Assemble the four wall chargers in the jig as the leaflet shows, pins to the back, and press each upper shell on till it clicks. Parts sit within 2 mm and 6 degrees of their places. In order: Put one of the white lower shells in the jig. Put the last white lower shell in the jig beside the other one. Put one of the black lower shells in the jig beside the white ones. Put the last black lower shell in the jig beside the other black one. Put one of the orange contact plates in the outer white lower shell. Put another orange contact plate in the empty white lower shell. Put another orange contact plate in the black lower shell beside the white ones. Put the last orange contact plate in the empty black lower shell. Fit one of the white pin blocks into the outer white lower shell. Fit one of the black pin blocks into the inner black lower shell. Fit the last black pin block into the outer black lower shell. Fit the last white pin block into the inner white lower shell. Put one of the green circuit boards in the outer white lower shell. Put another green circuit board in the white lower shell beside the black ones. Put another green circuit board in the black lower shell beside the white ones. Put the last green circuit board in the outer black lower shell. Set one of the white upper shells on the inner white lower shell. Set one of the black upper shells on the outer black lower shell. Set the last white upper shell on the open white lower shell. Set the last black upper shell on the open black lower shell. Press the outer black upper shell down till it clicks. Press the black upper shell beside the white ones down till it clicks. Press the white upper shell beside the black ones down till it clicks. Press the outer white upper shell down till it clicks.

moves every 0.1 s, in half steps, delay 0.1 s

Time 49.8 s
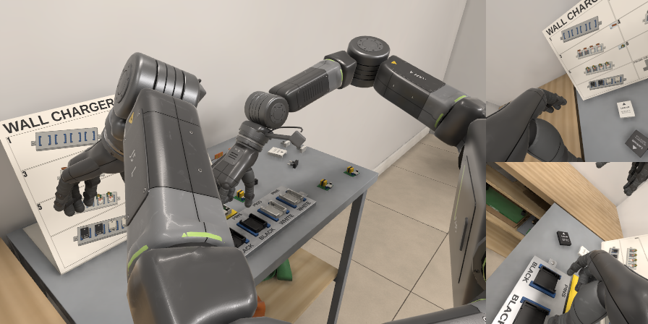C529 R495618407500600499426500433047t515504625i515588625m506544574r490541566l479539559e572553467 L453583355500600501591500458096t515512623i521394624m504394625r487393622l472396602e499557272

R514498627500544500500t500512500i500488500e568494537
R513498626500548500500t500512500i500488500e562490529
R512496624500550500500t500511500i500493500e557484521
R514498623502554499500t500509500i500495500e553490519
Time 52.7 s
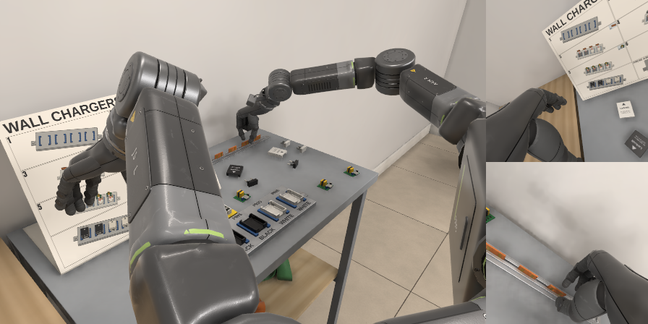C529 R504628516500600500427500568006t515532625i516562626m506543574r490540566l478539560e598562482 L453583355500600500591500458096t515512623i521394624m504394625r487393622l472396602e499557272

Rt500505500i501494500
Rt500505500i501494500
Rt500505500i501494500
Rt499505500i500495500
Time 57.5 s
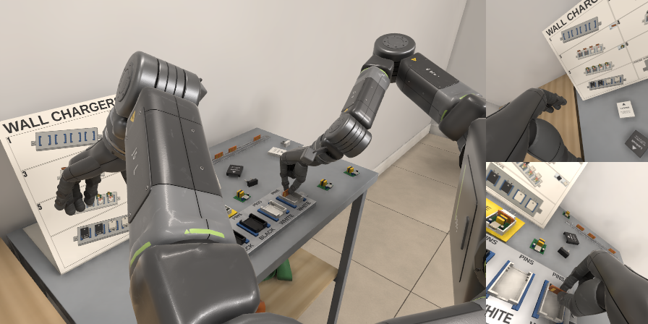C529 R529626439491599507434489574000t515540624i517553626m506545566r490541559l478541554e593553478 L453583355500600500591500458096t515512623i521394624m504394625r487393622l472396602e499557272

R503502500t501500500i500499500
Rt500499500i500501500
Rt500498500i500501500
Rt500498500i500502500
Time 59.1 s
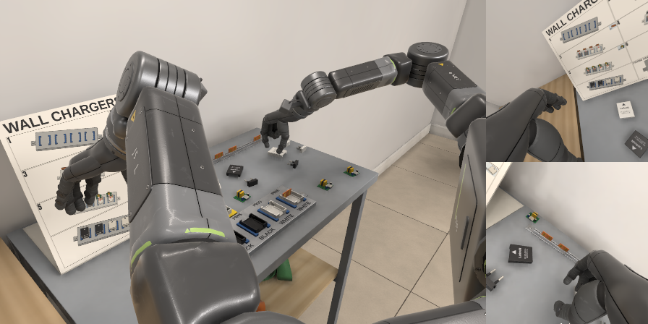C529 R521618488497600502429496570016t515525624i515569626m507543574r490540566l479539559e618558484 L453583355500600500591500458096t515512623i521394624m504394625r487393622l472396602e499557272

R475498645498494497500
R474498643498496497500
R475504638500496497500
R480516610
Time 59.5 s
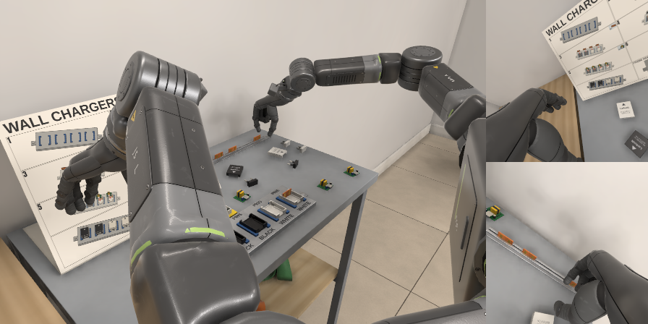C529 R516618516499600500426500568016t515525624i515569626m507543574r490540566l479539559e612561484 L453583355500600500591500458096t515512623i521394624m504394625r487393622l472396602e499557272

R487526578502498499500
R492520537
Re482498498
R499498498
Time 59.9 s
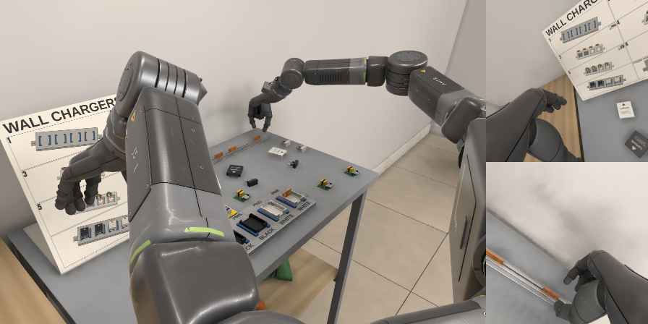C529 R514622527500600500426500567016t515525624i515569626m507543574r490540566l479539559e607563484 L453583355500600500591500458096t515512623i521394624m504394625r487393622l472396602e499557272

hold
R500498497500500500500
hold
hold
R502518496500502500500t500505500i500494500
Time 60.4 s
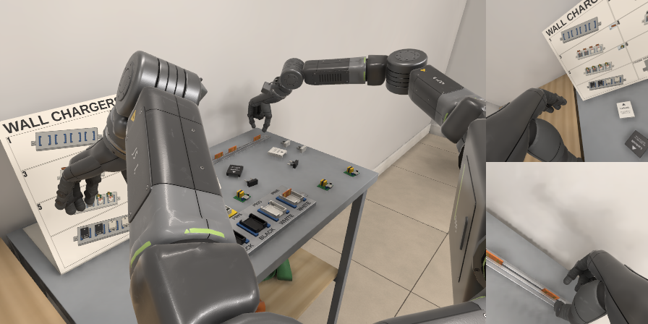C529 R514622527500600500426500567016t515525624i515569626m507543574r490540566l479539559e606562484 L453583355500600500591500458096t515512623i521394624m504394625r487393622l472396602e499557272

R502536496
R502540496500502500500t500505500i500494500
R500526497t500504500i501494500
R500512497t500504500i501494500
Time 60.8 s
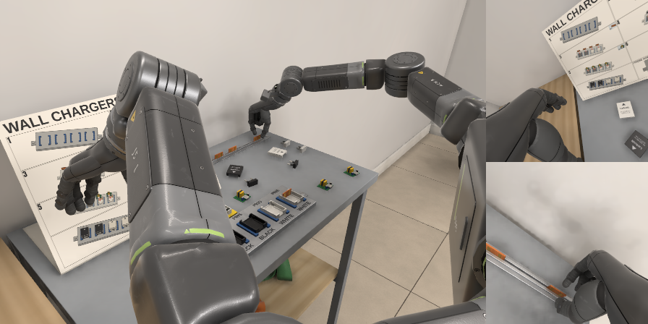C529 R514629527500600500427500568007t515530624i515562626m507543574r490540566l479539559e606565484 L453583355500600500591500458096t515512623i521394624m504394625r487393622l472396602e499557272

Rt500504500i501493500
Rt499504500i500494500
Rt499504500i500494500
Rt500504500i501494499
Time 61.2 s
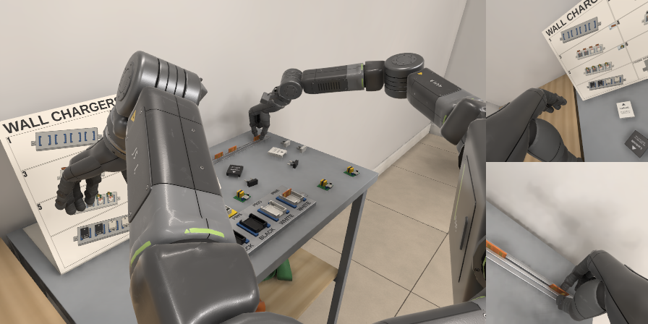C529 R514629527500600500427500568000t515535624i516556626m507543574r490540566l479539559e605565484 L453583355500600500591500458096t515512623i521394624m504394625r487393622l472396602e499557272

Rt500505500
Rt500505500
R500496497t500503499i500496499
Rt501504498i501493498m500500497r500500497l500501498
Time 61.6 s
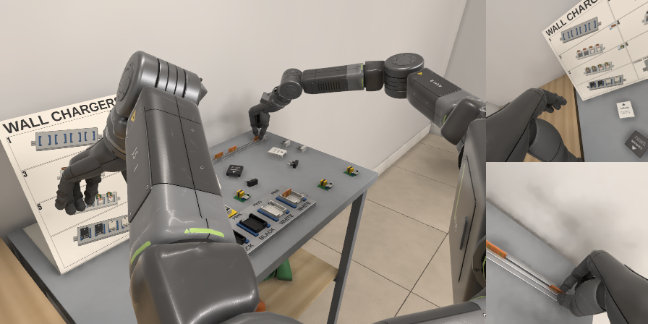C529 R514629527500600500427500568000t515538625i517553626m507543574r490540566l479539559e605565484 L453583355500600500591500458096t515512623i521394624m504394625r487393622l472396602e499557272

Ri501492497l501500497
Rt501506498i502492497m500500497r500500497
Ri501493498m500500497r500500497l500500498
Rm500500497l500500498
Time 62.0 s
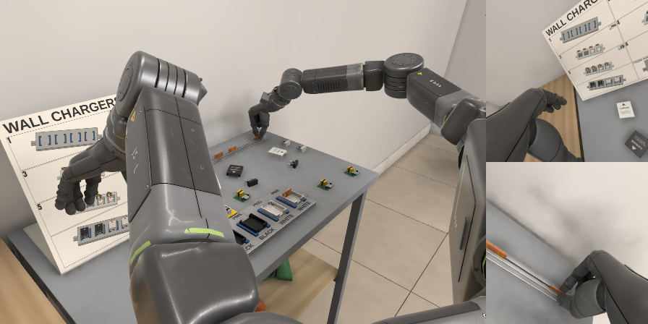C529 R514629527500600500427500568000t515538624i517551625m507543571r491540563l479539557e605565484 L453583355500600500591500458096t515512623i521394624m504394625r487393622l472396602e499557272

R502488496m500500497r500501498
R502474496r499501498l500501498
R502452482m500501498
R502432452502502499500
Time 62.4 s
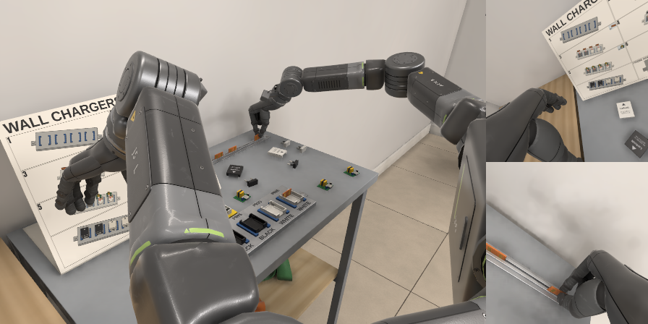C529 R514625526500600500427500568000t515538624i517551625m507544567r490541560l478540554e606564484 L453583355500600500591500458096t515512623i521394624m504394625r487393622l472396602e499557272

R504432412503504500500e525462497 Le498500501
R504456377504504499500
R505482359504504499500
R503496348506504498500
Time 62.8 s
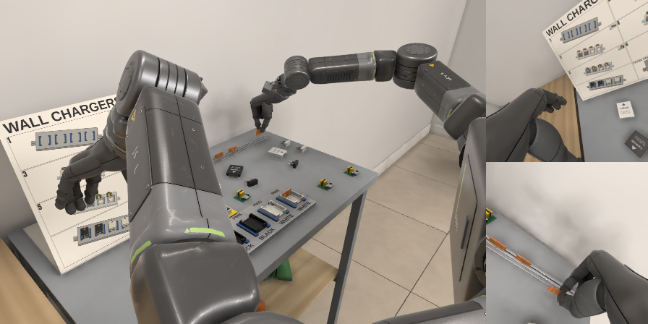C529 R515616505500600503428498570000t515538624i517551625m507544566r490541560l478540554e611558484 L453583355500600500591500458096t515512623i521394624m504394625r487393622l472396602e499557272

R504498347506504498500e483478493
R504500347506504498500e465472488
R504500347504506499500e450470484
R504498347504506499500e433470479
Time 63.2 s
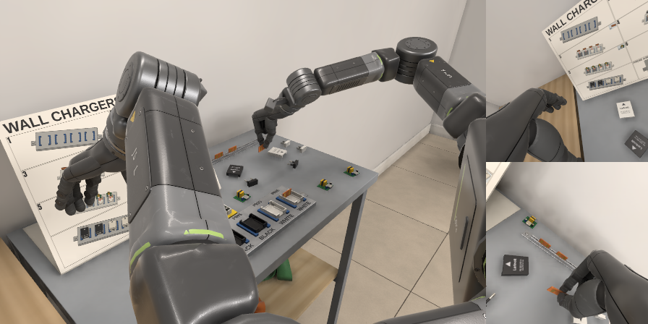C529 R515616480500600507430495571000t515538624i517551625m507544566r490541560l478540554e609555483 L453583355500600500591500458096t515512623i521394624m504394625r487393622l472396602e498557272

R504498347506504498500e419470472
R504500350505504497500e406466461
R504502350503504498500e394468448
R504500353504504499500e393468439
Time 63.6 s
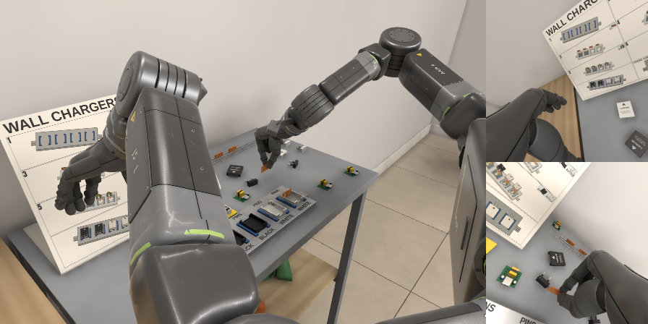C529 R516616447501599511433493574000t515538624i517551625m507544566r490541560l478540554e589547475 L453583355500600500591500458096t515512623i521394624m504394625r487393622l472396602e499557272

R505504369
R505510393502502499500
R503510432
R502504469
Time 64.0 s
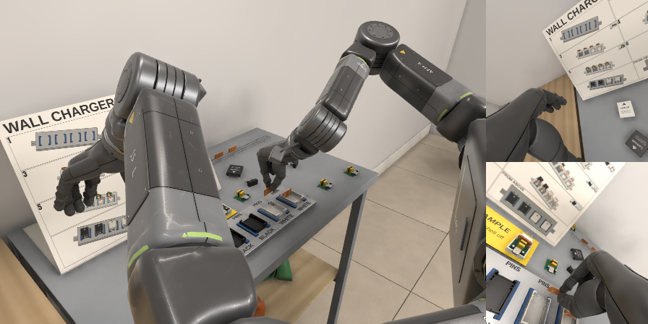C529 R516618426501599513434491575000t515538624i517551625m507544566r490541560l478540554e573545464 L452583355500600500591500458096t515512623i521394624m504394625r487393622l472396602e499557272

hold
hold
hold
hold
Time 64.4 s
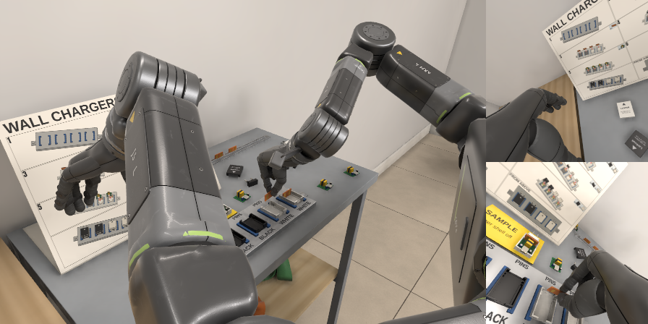C529 R516618425501599512434492575000t515538624i517551625m507544566r490541560l478540554e572545463 L453583355500600500591500458096t515512623i521394624m504394625r487393622l472396602e499557272

hold
R502500503
hold
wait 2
R501510502502496499500
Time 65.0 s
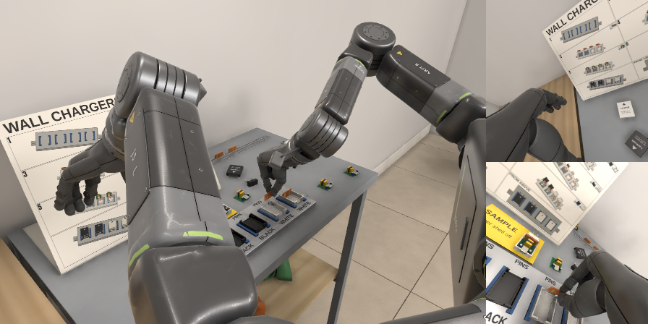C529 R516618426501599512434492575000t515538624i517551625m507544566r490541560l478540554e572545464 L453583355500600500591500458096t515512623i521394624m504394625r487393622l472396602e499557272

R502520503500494497500
R502524503
R501518502
R501514502
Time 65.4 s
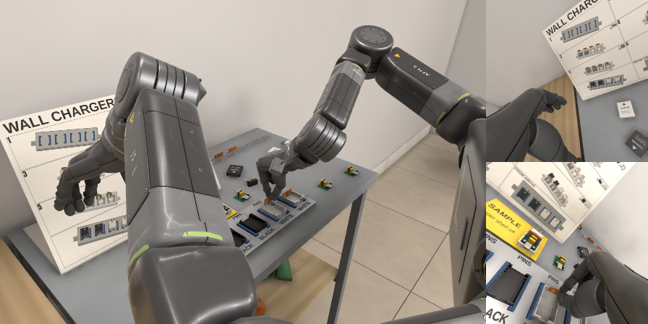C529 R516622426503599513432492573000t515538624i517551625m507544566r490541560l478540554e572547464 L453583355500600500591500458096t515512623i521394624m504394625r487393622l472396602e499557272

R502510499
R500504500
hold
R502500499
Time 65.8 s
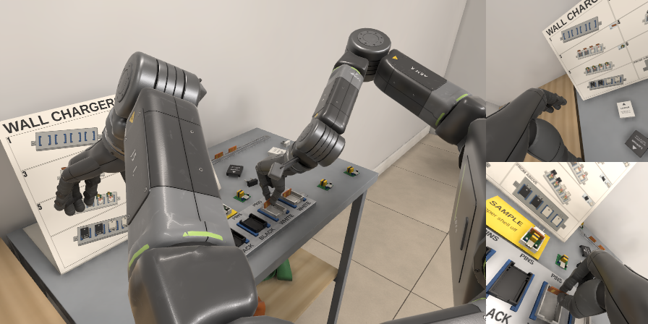C529 R516624426502599513432492573000t515538624i517551625m507544566r490541560l478540554e571548464 L453583355500600500591500458096t515512623i521394624m504394625r487393622l472396602e499557272

R503500498
R503502498
R502502499498498501500
R502504503493498505500e513500511
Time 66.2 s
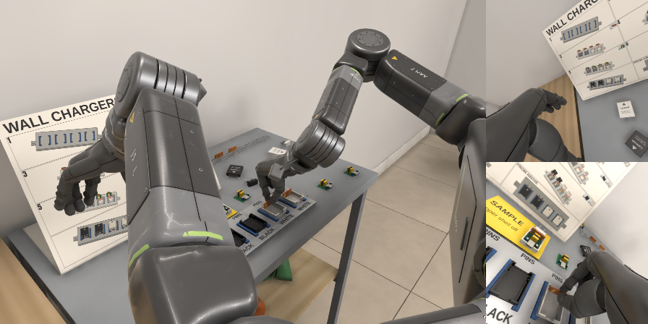C529 R516625426502599513432492573000t515538624i517551625m507544566r490541560l478540554e570549464 L453583355500600500591500458096t515512623i521394624m504394625r487393622l472396602e499557272

R506506505488500511500
R507504507486500512500
R508504504488500511500
R504502502493500507500
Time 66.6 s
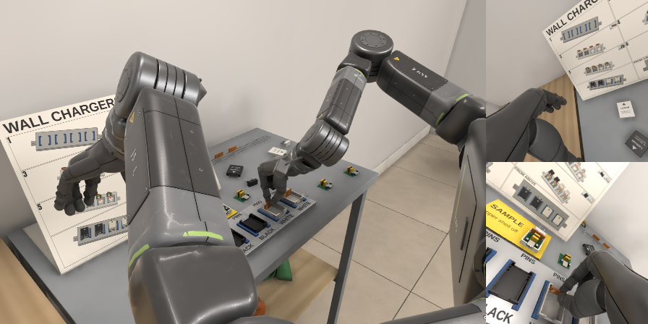C529 R517626426496600506432493573000t515538624i517551625m507544566r490541560l478540554e574550467 L453583355500600500591500458096t515512623i521394624m504394625r487393622l472396602e499557272

R503500500
hold
hold
R503498500
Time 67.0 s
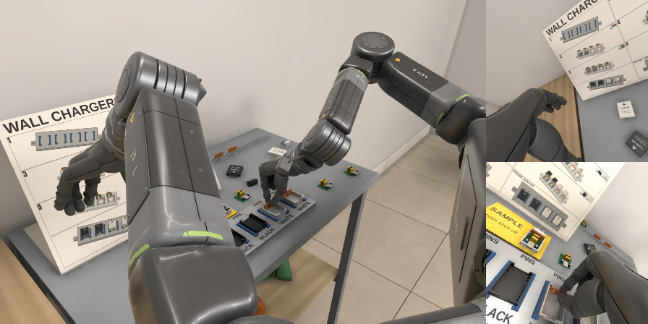C529 R517626426494600504432493573000t515538624i517551625m507544566r490541560l478540554e575551469 L453583355500600500591500458096t515512623i521394624m504394625r487393622l472396602e499557272

Ri501494498r500501499
Rt500503499i500497499
R503500500t500499500i500501500r500499500
Rr500499501
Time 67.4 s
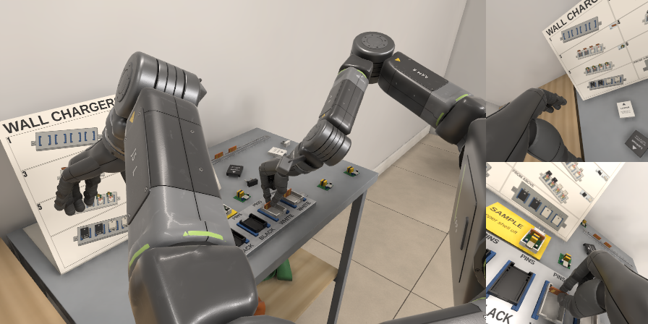C529 R517626426494600504432493573000t515537624i517551626m507544566r490541559l478540554e575551469 L453583355500600500591500458096t515512623i521394624m504394625r487393622l472396602e499557272

Rt500498500i500502500
R500500500t500498500
Rt500496500i499504500
R503486500t500491500i498512500m500499504r500500502l500500502
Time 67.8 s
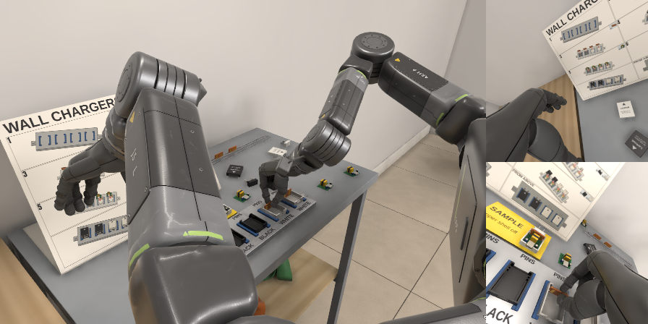C529 R517627426494600504432493573000t514535624i517553626m507544566r490541560l478540554e575551469 L453583355500600500591500458096t515512623i521394624m504394625r487393622l472396602e499557272

R503468500t501488500i499515500m500499505r500499503
R494456526t500492500i499512500m500500505
R484454563499498498500t500497500m500500503r500499503l500500502
R473464600m500500502r500500502e571494538
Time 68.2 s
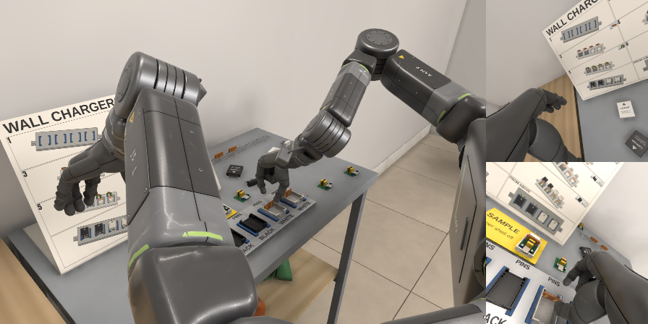C529 R515620431495600504432494573016t515525624i515568625m507544572r490539563l478540556e581549471 L453583354500600501591500458096t515512623i521394624m504394625r487393622l472396602e499557272

R466480622499496498500m500500502r500500502e571506538
R465494630499496498500l500500502e559516532
R464498633498496497500r500501502e551520527
R463496634498496497500l501500501
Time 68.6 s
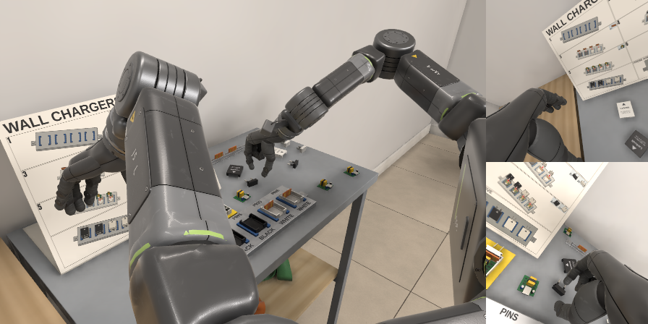C529 R509618452496600502430496571016t515525624i515569626m507544574r490540565l478540558e590550476 L453583355500600500591500458096t515512623i521394624m504394625r487393622l472396602e499557272

R462498633499496498500l501499501
R463498631499496498500
R463498634499496498500e499520506
R464498629499496498500e486516500
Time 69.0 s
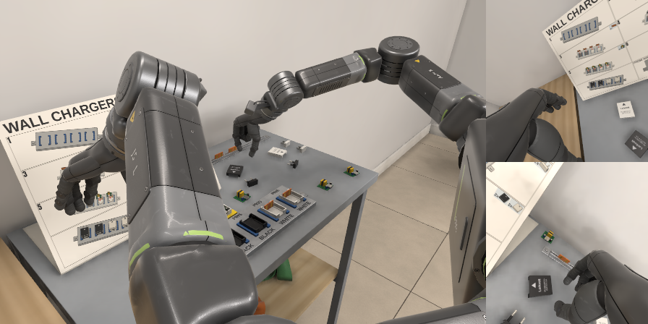C529 R501618481499600500428499569016t515525624i515569626m507544574r490540566l479539559e596555480 L453583355500600500591500458096t515512623i521394624m504394625r487393622l472396602e499557272

R463502627500496500500e472518495
R470514602
R477522578502498499500
R487522541
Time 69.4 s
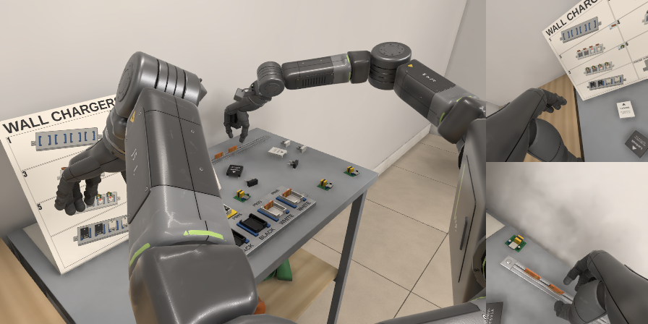C529 R495620501500600499426500568016t515525624i515569626m507544574r490540566l479539559e593558479 L453583355500600500591500458096t515512623i521394624m504394625r487393622l472396602e499557272

hold
hold
R502498496501500502500
hold
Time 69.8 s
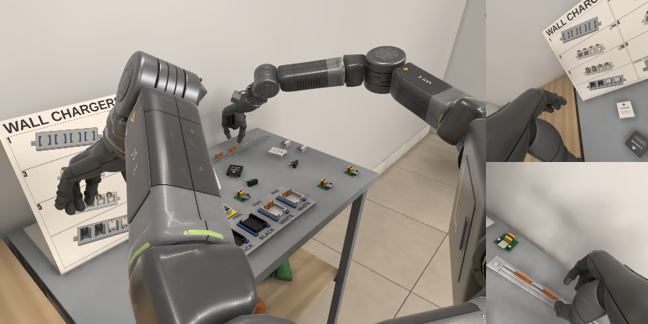C529 R494622505501600500426500567016t515525624i515569626m507544574r490540566l479539559e590560479 L453583355500600500591500458096t515512623i521394624m504394625r487393622l472396602e499557272

R502504499t500504500i500496500
R503522498t500505500i500494500
R503538498t500505500
R503538498t500504500i500494500
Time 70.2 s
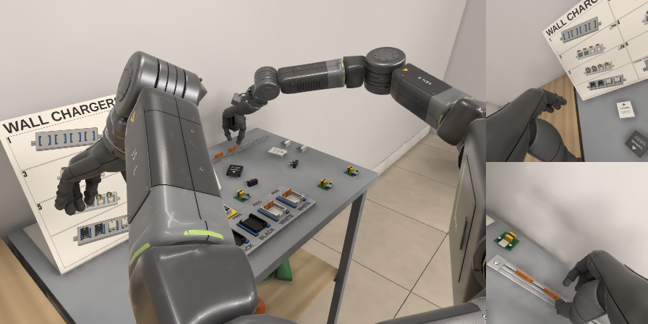C529 R494626505500600500426500567009t515529624i515564626m507544574r490540566l479539559e590562479 L453583355500600500591500458096t515512623i521394624m504394625r487393622l472396602e499557272

R502524499t500504500i500494500
Rt500504500i501494500
Rt500504500i501494500
Rt500504500i501494500
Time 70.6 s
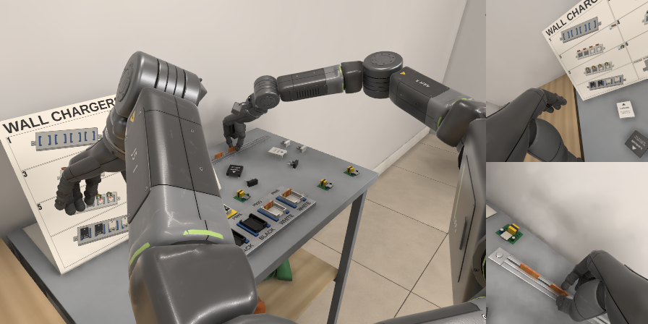C529 R494629505500600500426500567002t515533624i516558626m507544574r490540566l479539559e589564479 L453583355500600500591500458096t515512623i521394624m504394625r487393622l472396602e499557272

Rt500504500i501494500
Rt500504500
Rt500505500i500497499
R500498497t500501499i500497499
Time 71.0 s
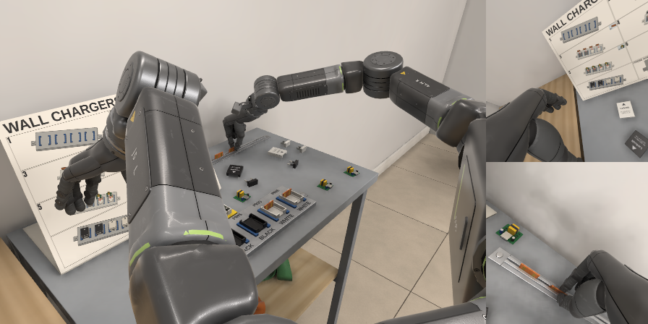C529 R494629505500600500426500567000t515537625i517552626m507544574r490540566l479539559e590564479 L453583355500600500591500458096t515512623i521394624m504394625r487393622l472396602e499557272

Rt501506498i501494498m500500499r500500498l500500499
R502498496i501494498m500500497r500500497l500500497
Rt501507498
Rm500500497r500500497l501500497
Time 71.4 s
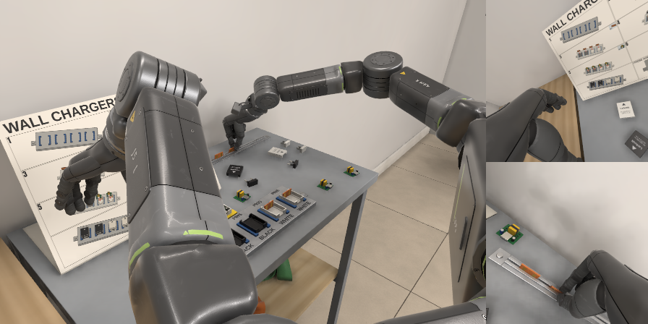C529 R494629504500600500426500567000t515537625i517550625m507544572r490540564l478539558e589564479 L453583355500600500591500458096t515512623i521394624m504394625r487393622l472396602e499557272

Rm500500497r500500497
R502496499m500500497l500501498
R502486499
R502470496i501496499m500500498r500501498l500501499
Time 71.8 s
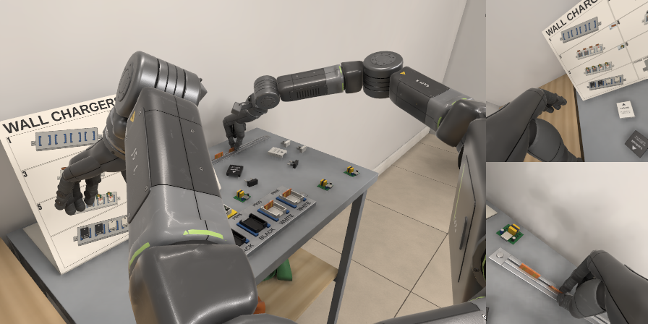C529 R494629504500600500426500567000t515537625i517550625m507544568r490540561l479540555e590564479 L453583355500600500591500458096t515512623i521394624m504394625r487393622l472396602e499557272

R505446472500502500500e505470497
R509428440503504500500e511452495
R513436398
R516464364504504499500
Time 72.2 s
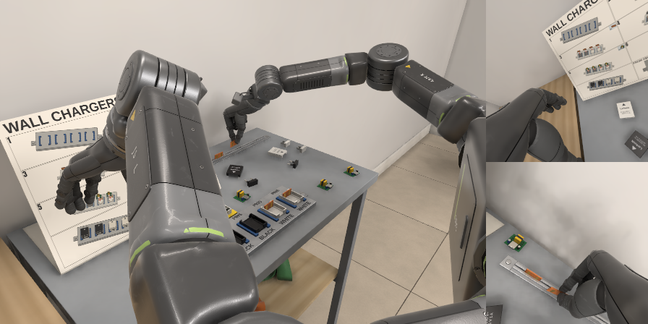C529 R495619497500600501427499569000t515538624i517550625m507544567r490541560l479541554e591558479 L453583355500600500591500458096t515512623i521394624m504394625r487393622l472396602e499557272

R516488346506504498500
R517496341507506500500e465466475
R519498340507506500500
R520498341506506498500
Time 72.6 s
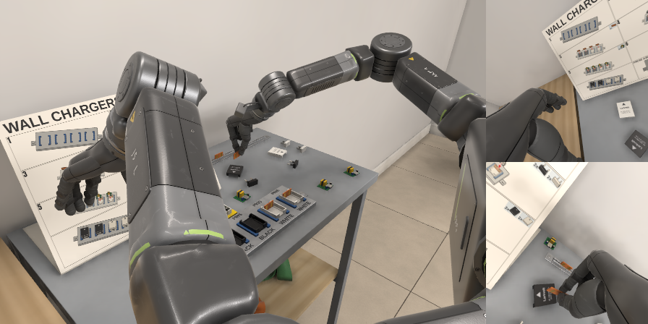C529 R498616465500600506430495571000t515538624i517551625m507544567r490541560l479541554e587550475 L453583355500600500591500458096t515512623i521394624m504394625r487393622l472396602e499557272

R519498337506506498500e424474448
R519500340506506498500e415472435
R519500340506506498500e410476424
R518500342506504498500e407484414
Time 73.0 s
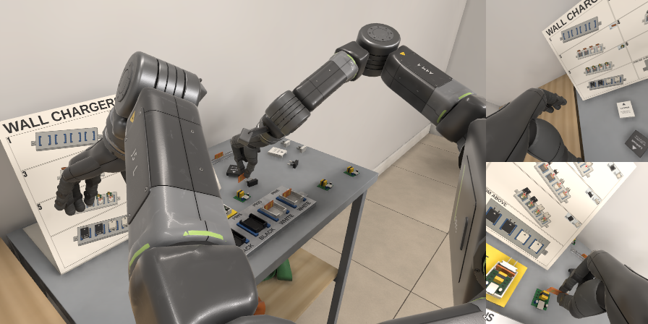C529 R501616438500599510432493573000t515538624i517551625m507544567r490541560l479541554e577546468 L453583355500600500591500458096t515512623i521394624m504394625r487393622l472396602e499557272

R517506365503504498500e422490421
R515510394502502499500
R511510436
hold
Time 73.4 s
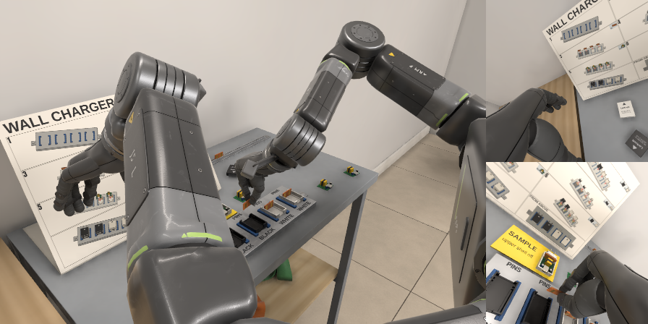C529 R504618414501599513434491575000t515538624i517551625m507544567r490541560l479541554e561543452 L452583354500600501591500458096t515512623i521394624m504394625r487393622l472396602e499557272

R502500496
hold
hold
R501508502500502497500
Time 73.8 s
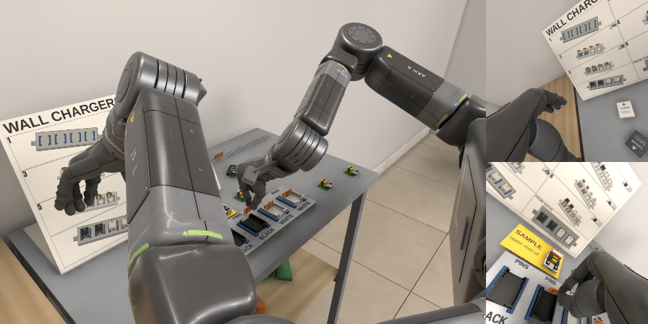C529 R504618412501599513434492575000t515538624i517551625m507544567r490541560l479541554e559544450 L453583355500600500591500458096t515512623i521394624m504394625r487393622l472396602e499557272

R501518504499504496500
R501524504
R501520504
R502512503
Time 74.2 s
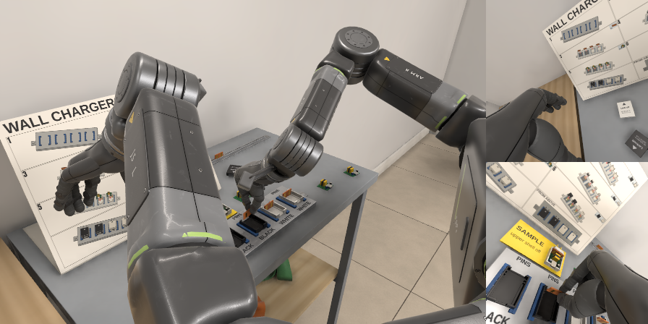C529 R504622412504599512435493576000t515538624i517551625m507544567r490541560l479541554e558547450 L452583355500600500591500458096t515512623i521394624m504394625r487393622l472396602e499557272

R503508500
R501504502
R500502500
R500500500
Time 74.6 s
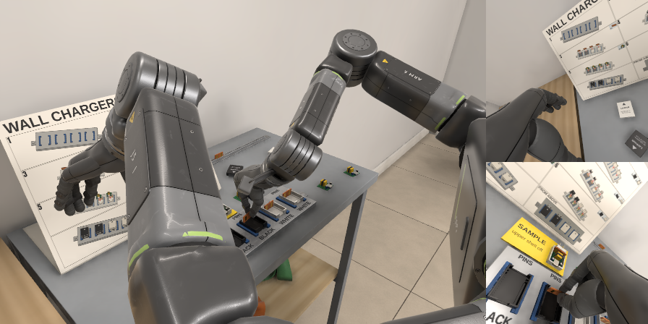C529 R504624413504599512435493576000t515538624i517551625m507544567r490541560l479541554e557547450 L453583355500600500591500458096t515512623i521394624m504394625r487393622l472396602e499557272

R502500496
R503500498
R503502500498500501500
R503504505493500505500
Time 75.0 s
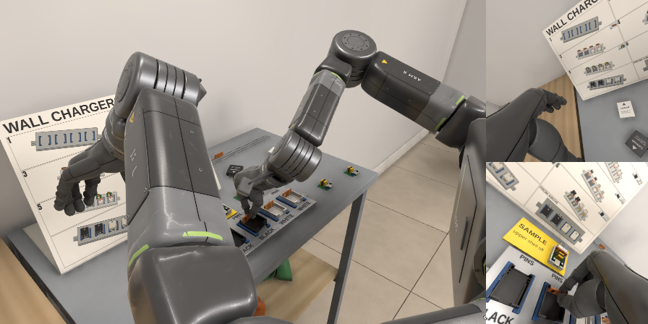C529 R504624412504599512435493576000t515538624i517551625m507544567r490541560l479541554e557548450 L453583355500600501591500458096t515512623i521394624m504394625r487393622l472396602e499557272

R506506505489500508500
R507506507486500512500
R506504505488500511500t502507498m500500499r500501499l500500499e516504523
R505502504491500509500e512500514
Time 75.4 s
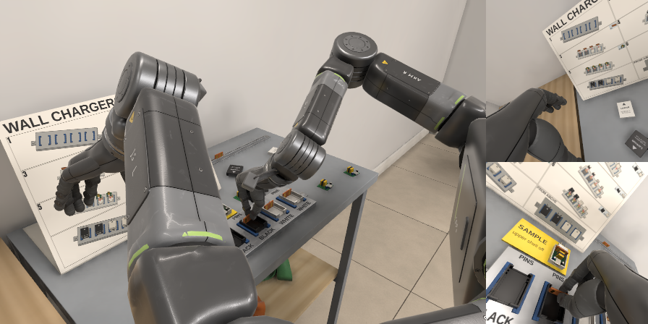C529 R504626413497600504436495576000t515538624i517551625m507544567r490541559l478541554e560550454 L453583355500600500591500458096t515512623i521394624m504394625r487393622l472396602e499557272

hold
hold
hold
hold
